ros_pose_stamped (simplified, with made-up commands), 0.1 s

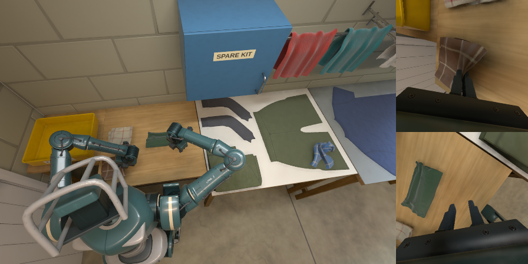R 365 -240 154, 1 0 -100, -71 -70 -1, 30. L 331 111 45, 1 57 -82, 0 -82 -57, 4. Base. Camera -53 -295 1080, 48 -6 -87, -9 -100 2
right_pose: {position: {x: 0.3647, y: -0.2404, z: 0.1535}, orientation: {x: -0.923, y: 0.386, z: -0.004, w: 0.004}}
right_gripper: {position: 0.0303}
left_pose: {position: {x: 0.3309, y: 0.1114, z: 0.0447}, orientation: {x: -0.955, y: 0.002, z: -0.003, w: 0.297}}
left_gripper: {position: 0.0042}
base: {forward: 0.0000, left: 0.0000, turn_left: 0.000}

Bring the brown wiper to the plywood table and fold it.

right_pose: {position: {x: 0.3646, y: -0.2403, z: 0.1536}, orientation: {x: -0.923, y: 0.386, z: -0.004, w: 0.004}}
left_pose: {position: {x: 0.3310, y: 0.1006, z: 0.0331}, orientation: {x: -0.942, y: 0.003, z: -0.002, w: 0.335}}
left_gripper: {position: 0.0061}
